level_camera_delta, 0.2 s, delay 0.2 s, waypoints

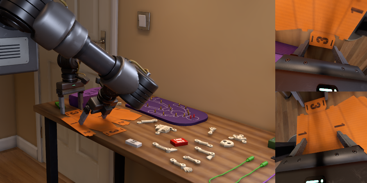R -160 511 1412, -41 80 43, 72 0 69, 102. L -262 511 1518, 4 100 -4, -72 0 -69, 79. Base. Camera 1328, 1 27 96, 100 -3 0

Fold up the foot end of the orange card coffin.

R501508500499500499499 L510475491481500482496 B500500500
